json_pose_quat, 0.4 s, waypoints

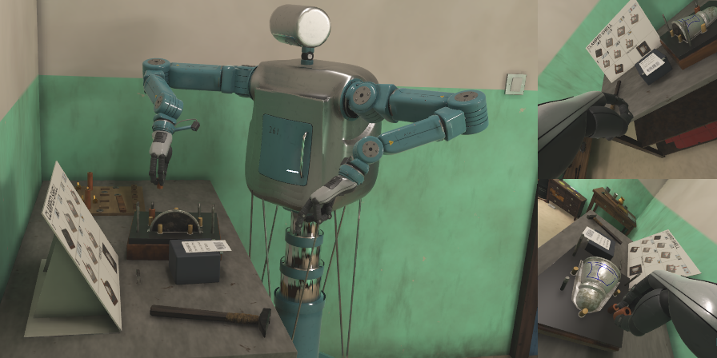R 458 -174 1005, 0 0 -100, 84 55 0, 9, tips 15 34 124, 21 58 125, 4 58 125. L 379 359 988, 0 0 -100, -95 30 0, 0, tips 33 -78 95, 29 -110 121, 5 -40 64. Base. Camera 1661 1331 1535, -72 -65 -26, -68 73 6
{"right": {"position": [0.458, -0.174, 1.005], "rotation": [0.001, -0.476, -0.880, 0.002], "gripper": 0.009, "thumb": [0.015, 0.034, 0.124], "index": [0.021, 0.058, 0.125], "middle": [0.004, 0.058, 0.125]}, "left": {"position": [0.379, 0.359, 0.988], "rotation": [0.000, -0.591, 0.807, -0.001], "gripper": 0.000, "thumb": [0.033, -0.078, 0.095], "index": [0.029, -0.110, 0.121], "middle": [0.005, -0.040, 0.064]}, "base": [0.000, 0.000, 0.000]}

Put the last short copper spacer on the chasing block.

{"right": {"position": [0.401, -0.069, 1.001], "rotation": [0.003, -0.476, -0.880, 0.001], "gripper": 0.000, "thumb": [0.016, 0.045, 0.121], "index": [0.020, 0.049, 0.122], "middle": [0.004, 0.055, 0.124]}}
